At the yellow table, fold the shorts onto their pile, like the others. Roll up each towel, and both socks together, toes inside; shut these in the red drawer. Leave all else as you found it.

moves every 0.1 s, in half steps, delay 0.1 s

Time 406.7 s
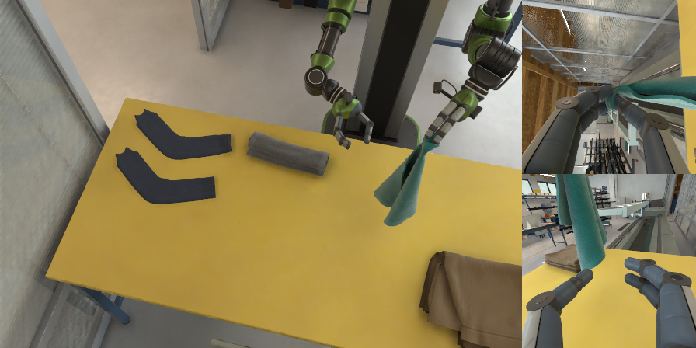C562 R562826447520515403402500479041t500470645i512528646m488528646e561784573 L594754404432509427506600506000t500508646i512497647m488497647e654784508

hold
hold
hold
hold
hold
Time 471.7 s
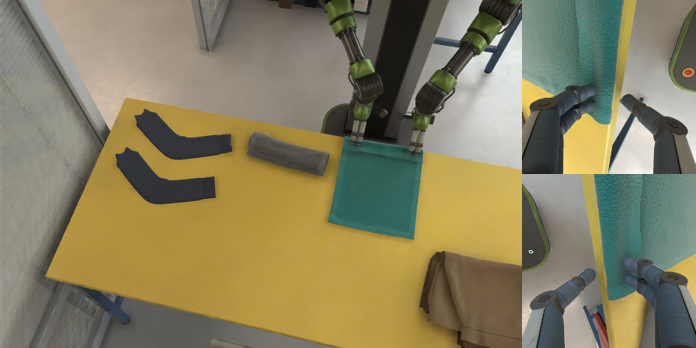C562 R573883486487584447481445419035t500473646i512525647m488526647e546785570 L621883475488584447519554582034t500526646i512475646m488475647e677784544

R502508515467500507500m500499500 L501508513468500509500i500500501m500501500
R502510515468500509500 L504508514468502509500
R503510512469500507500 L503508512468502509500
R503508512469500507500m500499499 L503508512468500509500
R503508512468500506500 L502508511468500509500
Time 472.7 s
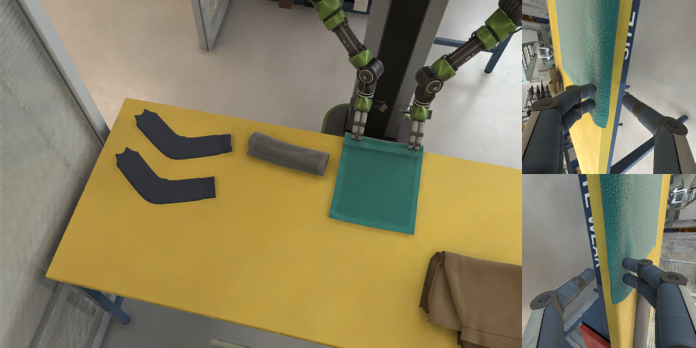C562 R574886490481553417488415448035t500473646i512525647m488525646e536783571 L622885479481553417512585552034t500526646i512475647m488475647e688782540

hold
R501500502498500501500i500499500m500499500 L501500502
hold
hold
hold
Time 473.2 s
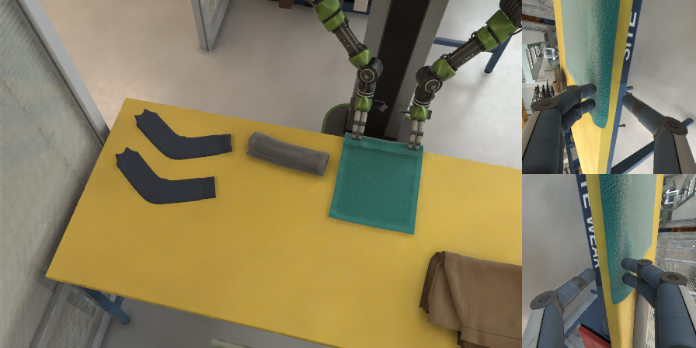C562 R574886490480550416488413452034t500473646i512525646m488525647e535784569 L622886479481551416511586549034t500526646i512475647m488475647e689782539

hold
R500500500
L499500498
R499500498i500499500
Ri500499500
Ri500500501
Ri500500501
Ri500501500
Ri500500499
Rt500506500i500493500m500495500 Lt500495500i500506500m500506500
R500498500i500495500 L500496500
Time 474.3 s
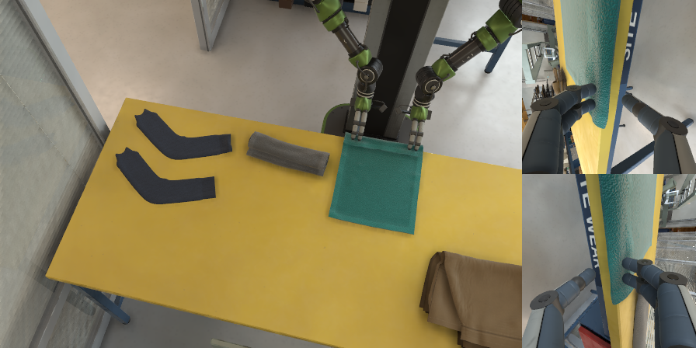C562 R574886490480550416489413452034t500474646i512525647m488525647e536784569 L622886479481551416511586549034t500526646i512475647m488475647e688782539

R500494500t500506500i500495500m500495500 Lt500495500i500506500m500506500
R500494500t500506500i500493500m500494500 L499494498497502499500t500495500i500506499m500507499
R499494498t500506500m500494500 L499494498t500495500i500507499m500507499
R499494498t500506499i500493499m500494499 L501494497t500495500m500507499
R499494498t500506500i500492499m500493500 L501494497500500500500t500495500i500506500m500506500
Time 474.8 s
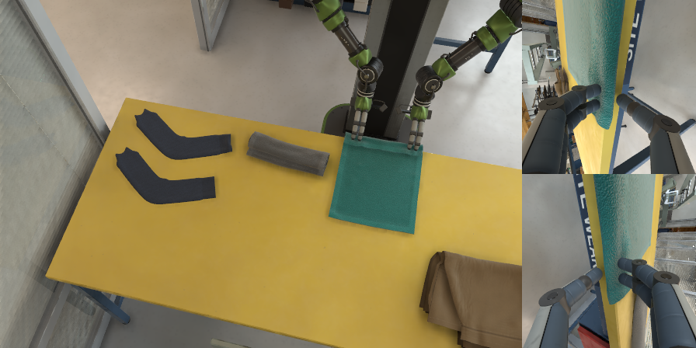C562 R574885489480550416488413452018t500483646i512519648m488519647e535783570 L622885478480550416512587548018t500518646i512482647m488482647e689782539

R499494498t500505500i500492499m500493499 L501494497t500495500i500505500m500506500
R499494498t500505500i500493499 L499494498t500495500i500506500m500506500
R499494498t500505500i500493499m500493499 L499494498t500495500i500506499m500507499
R500492500t500505500i500493499 L499494498t500495500i500507499m500507499
R500492500t500506500i500493499m500494500 L499494498t500494500i500507499m500508499
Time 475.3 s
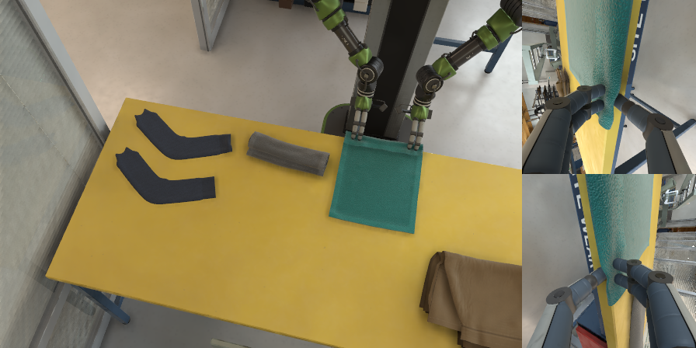C562 R573884489480550416488413452005t500490646i512513648m488513647e535783571 L622883478480550416511587548007t500511646i512488647m488488648e689782540

R500494500t500506500i500492499m500493500 Lt500493499i500507499
Rt500507499i500492499m500493499 L500498500t500498499i500508499m500508499
Rt500503498i500491498m500491498 Lt500494497i500506497m500507497
Ri500495498m500493498 Lt500487494i500511495m500512495
Rt500511495i500490496m500491496 Lt500481491i500515493m500515493
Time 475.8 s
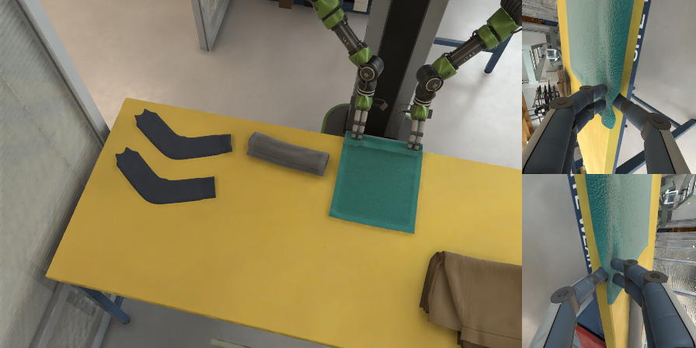C562 R574882489480550416488413452002t500490647i512510649m488510649e534783571 L621882478480550416511587548003t500510646i512489648m488491648e690782540

Rt500518492i500486494m500487494 Lt500480490i500517492m500516492
Rt500522489i500483492m500483492 Lt500481491i500517493
hold
Rt500520490
hold
R499500498502500499500
R498498497506500499500 L502498499503500498500
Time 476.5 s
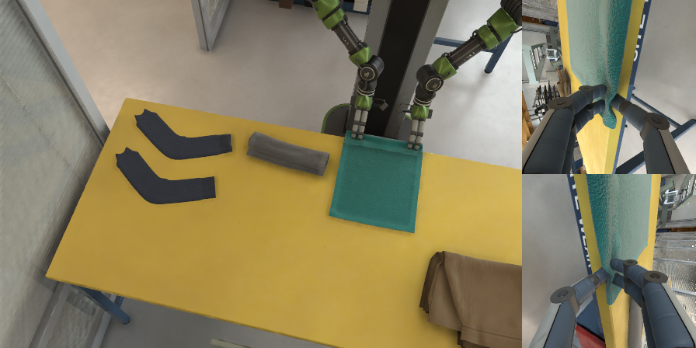C562 R574882489480550416489413452000t500493646i512509648m488509648e534783571 L621882478480550415511587548001t500508646i512489648m488491648e690782540

R498494497511500498500 L501492497510500496500
R499488494518500496500t500517492i500485494m500486494 L501486497518500496500
R497482492525500494500t500513495i500489496m500489496 L501480494525500494500t500484492i500515493m500515493
R498476489531500493500t500509497i500492497m500492497 L499476491531498493500t500486494i500513495m500513495
R497474488532500491500 L496474490532498491500t500485493i500514494m500514494
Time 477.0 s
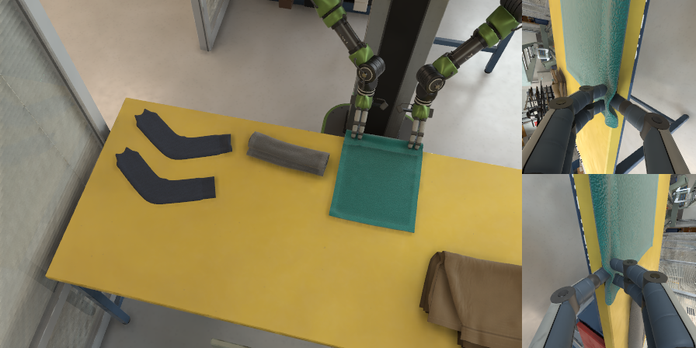C562 R573881489481558420487418444000t500493646i512509648m488509648e535783574 L622881477481557420513582555001t500508646i512489648m488491648e690781543

R497474488534500490500t500510496i500490496m500491496 L495474489535500492500t500484493
R496476486534500490500t500511495m500490496 L497476488535500492500t500483492i500515494m500515494
R497476483537500491500t500512494i500489495m500489495 L497476483537500491500t500482491i500516493m500516493
R496476482537500491500t500513494i500488495 L496476482537500491500
R495476477537500491500m500488495 L493476478537500491500
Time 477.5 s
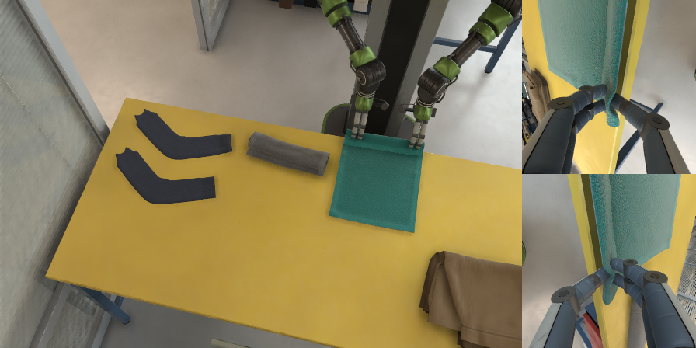C562 R573876486485576437483435426000t500493647i512510648m488510648e542783576 L621876475485576437517565574001t500508646i512490648m488491648e683782548

R493478474535500492500t500514493i500487494 L494478475537500491500
R492482472535500492500t500515493m500487494 L492482472534500490500
R492486472535500492500t500516492i500486494m500486494 L494486471534500490500
R494492471537500491500t500517492 L494492471536500489500
R494496471539500490500t500517491i500485493m500485493 L494496471539500490500
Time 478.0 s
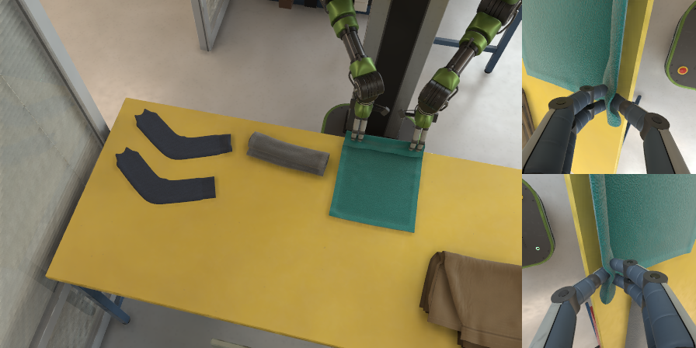C562 R572873481491591459480458412000t500493646i512509648m488509648e550786566 L620872471490590458521543588001t500508646i512490647m488491648e672785542

R493498469539500490500t500518491i500484493 L493498469539500490500
R491498468539500490500t500519490m500484493 L491498468539500490500
R491498468537500491500 L491498468537500491500
R493500469533500493500 L493498469534498490500
R493500474531500493500 L494500471531498493500
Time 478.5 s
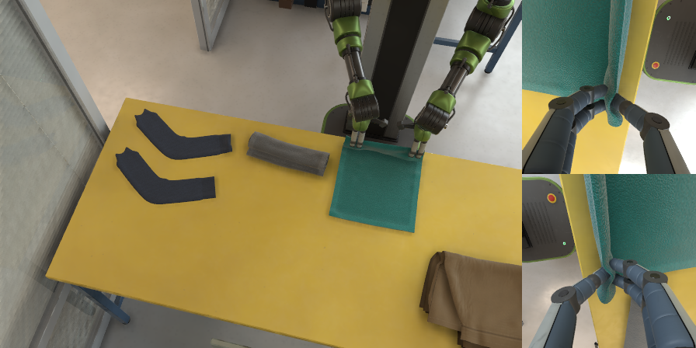C562 R570872475498599488478488403000t500494646i512509648m488509648e555786543 L618872464497599487523513596000t500508646i512490647m488491648e658786522

R494504475527500495500 L494504475528500492500
R494508475525500494500 L495508477525500494500
R494512475521500496500 L495512477522500493500
R494514480518500496500 L493514478518500496500
R494516483517500497500 L496516482516500495500
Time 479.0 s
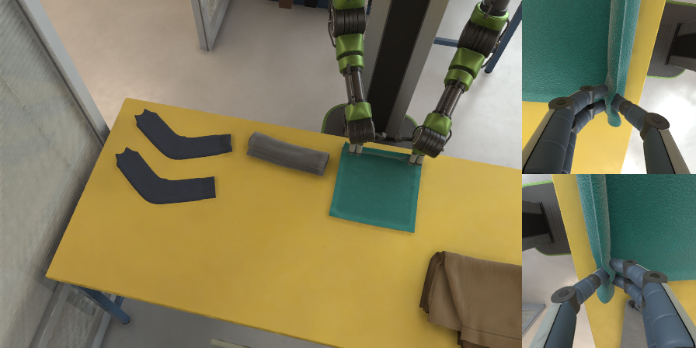C562 R569874470501600505478505403000t500493646i512509648m488509648e557783528 L618874459501600505523495597000t500508646i512491647m488491648e651784509

R496514486512500497500 L496512486512500497500
R496510490508500497500 L499510491
hold
hold
hold
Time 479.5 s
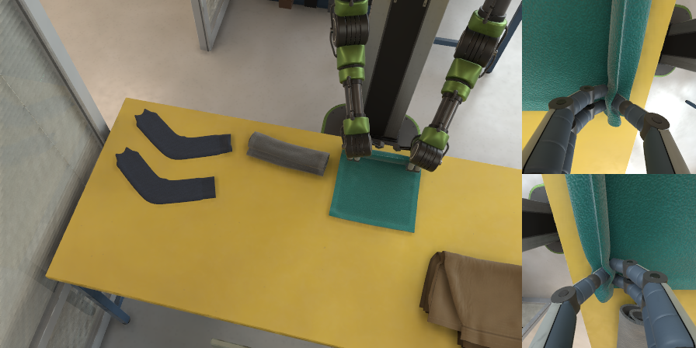C562 R568877467504599514478515404000t500494646i512509648m488509648e557779516 L617877456503599513522486596000t500509646i512491647m488491648e646780498

hold
hold
hold
Rt500516492i500487494m500487494 Lt500485492i500512495m500513494
R501500502t500502496i500498497m500499497 Lt500498496i500501497m500501497
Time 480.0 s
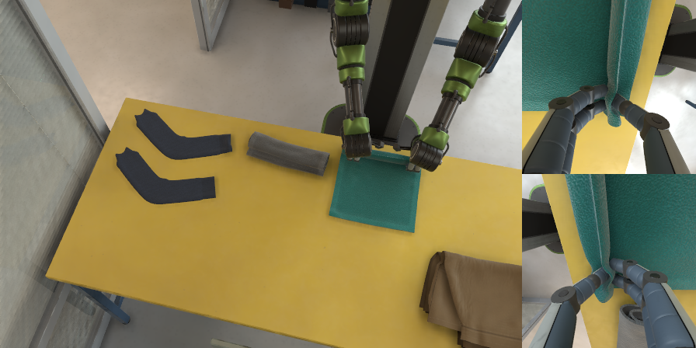C562 R568877467504599514478514404000t500494646i512509648m488509648e557779516 L617877456503599513522487597000t500509646i512491647m488491648e646780498

Rt500486499i500511499m500512499 Lt500512499i500489499m500488499
Rt500481499i500516499m500516499 Lt500517500i500485500m500484500
Rt500480500i500517499m500517500 Lt500518501i500484501m500483500
Rt500490500i500509500m500509500 Lt500509500i500491500m500491500
Rm500503500 Lt500503500i500497500m500497500
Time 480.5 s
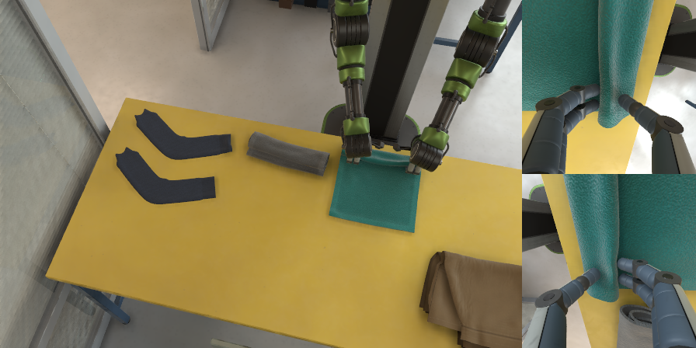C562 R568877467504599514478514404032t500475645i512524646m488524646e557779516 L617877456503599513522487597033t500526645i512476647m488476647e646780498

Lt500499500
Rt500501500 L498498501
hold
R500498500 L500498500
L500500500
R499498498498500501500 L499500498
R499498498 L499500498
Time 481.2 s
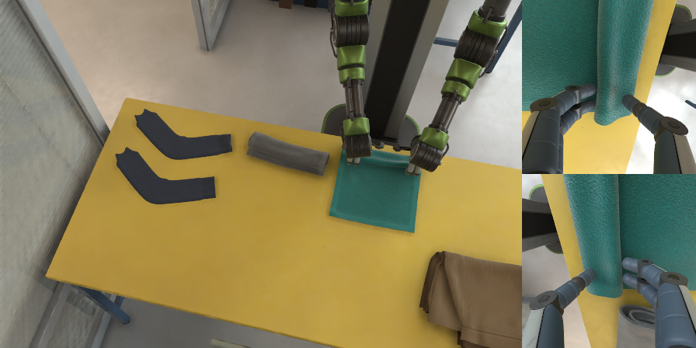C562 R568877467504599514478514404034t500474645i512526647m488525646e557779515 L617877456503599513522487597034t500526645i512475647m488475647e646780498

R499498498 L499498498
R499498498498500501500 L501498497
R500498496 L500498496
R500498496497500502500 L500498496498500501500
R499498494 L499498494496500500500
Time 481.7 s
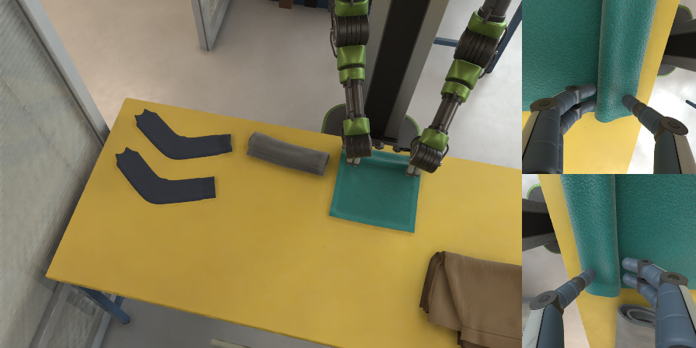C562 R568877466503599513478513403034t500474645i512526647m488525646e557779515 L616877455503599513522486597034t500526645i512475647m488475647e645780497

R496498490494500501500 L496498490
R496498486494500501500 L496500486494500501500
R497498483491500501500 L495500484492500503500
R497498483492500503500 L497498483492500503500
R496498486492500503500 L496498486492500503500
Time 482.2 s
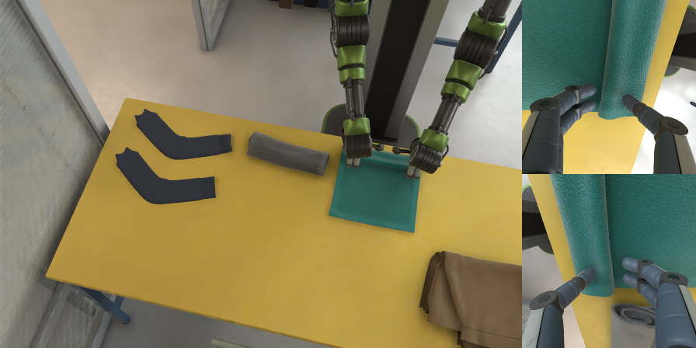C562 R568877463502600509478510403034t500474645i512526647m488525646e557778515 L616877452502599510523490597034t500526645i512475647m488475647e645779496

R497498492492500503500 L499498491492500503500
L499498498494500501500
R501496502496500500500 L501496502496500500500
R501494502 L499494503
R500492504 L500492504497500499500
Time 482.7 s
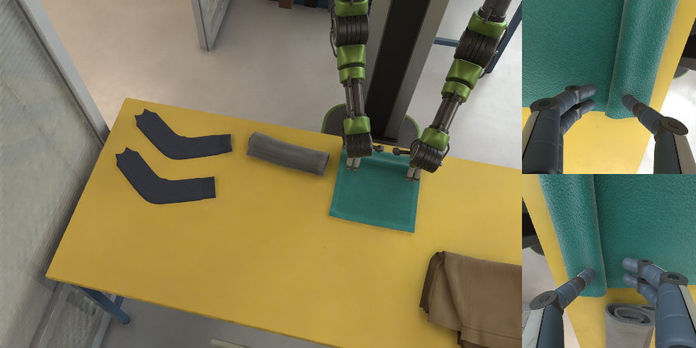C562 R567877461501600505478505403034t500474645i512526647m488525646e557779516 L615876450501600505523495597034t500526645i512475647m488475647e646780498

R500492504498500501500 L500492504
R500490504 L502490503
R501490506498500501500 L502490503498500501500
R501488506497500499500 L501488506
R501488506497500499500 L503488508497500502500
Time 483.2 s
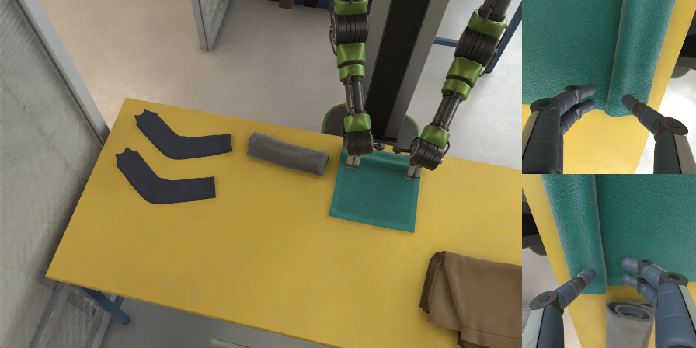C562 R567875461500600503478503403034t500474645i512526647m488525646e557780520 L615875450501600504523496597034t500526645i512475647m488475647e647781500

R501486506496500500500 L501486509
R502486511 L502486511496500500500
R505486516494500501500 L504486514494500501500
R506486520492500503500 L504486518491500501500
R507484526489500502500 L506484525489500502500
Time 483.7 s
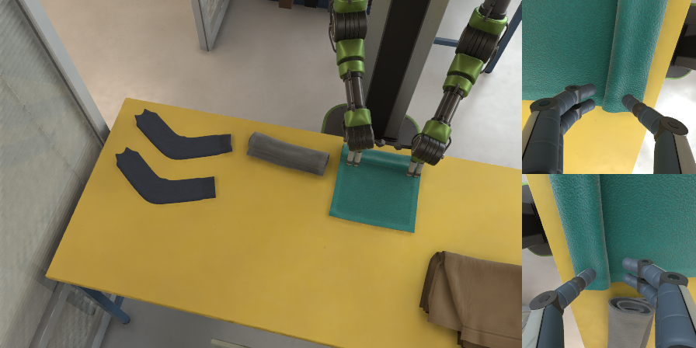C562 R568872463500600500478500403034t500474645i512526647m488525646e557783526 L616872452500600501523499597034t500526645i512475647m488475647e650783506

R507482531488500503500 L507482531488500503500
R508482535486500504500 L510482534486500504500
R509482537484500505500 L509482537486500504500
R508482535486500504500 L509482532486500504500
R506486529489500502500 L507486526489500502500
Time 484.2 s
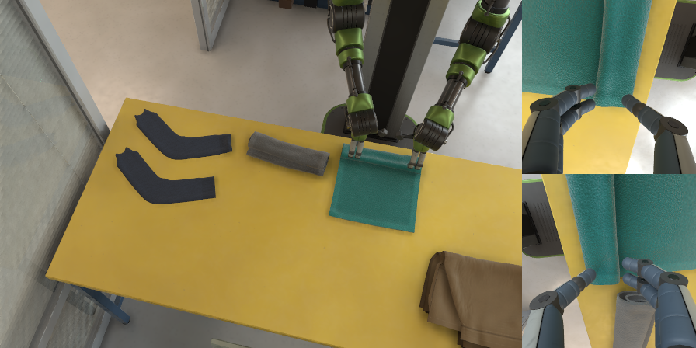C562 R569869469498600492478492403034t500474645i512526647m488525646e556785537 L617869457498600492523508597034t500526645i512475647m488475647e655786516

R504490521493500500500 L504490518492500503500
R503496512496500500500
hold
R501498502
hold
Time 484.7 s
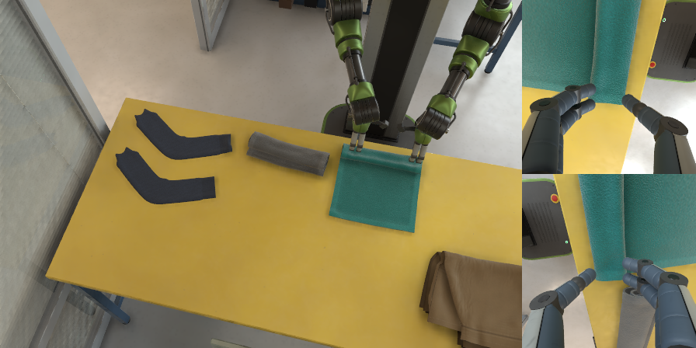C562 R570867472497599487478486403034t500474645i512526647m488525646e555786545 L618867461497599487522513597034t500526645i512475647m488475647e658786523

hold
hold
hold
L500498504
hold
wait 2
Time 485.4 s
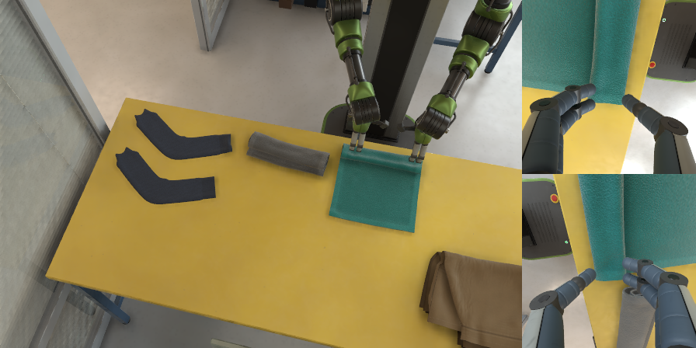C562 R570867472497599487478486403034t500474645i512526647m488525646e555786545 L618867461497599487522513597034t500526645i512475647m488475647e658786523

R501506506 L501506506
R502512511 L505512511
R502518515 L505518516
R503520517 L505520516
R503522517 L505522516
R504524514 L504524514497500499500
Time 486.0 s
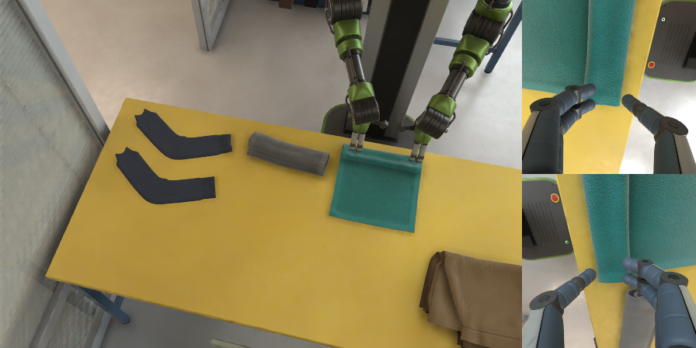C562 R570870474497599486478486403034t500474645i512526647m488525646e555786546 L618870463497599487522513597034t500526645i512475647m488475647e659787524

R502526511 L502526511
R503526508 L501526509
R501526506 L501526506500500500500
R500526504 L502526503
R499524503 L501524502
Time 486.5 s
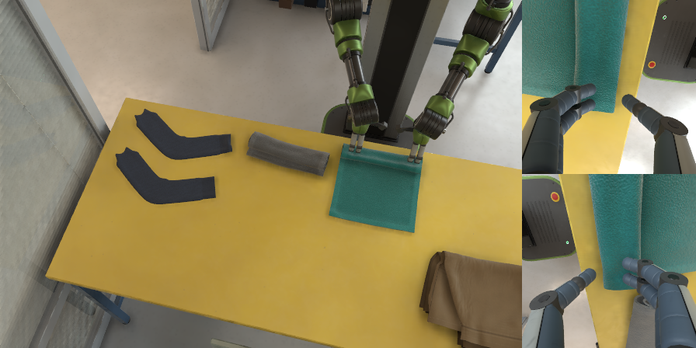C562 R571876476497599487478486403034t500474645i512526647m488525646e555786546 L619876465497599486522514596034t500526645i512475647m488475647e659787524

R500520500 L500520500
L500512500
R501506502 L499506503
hold
Ri500499500
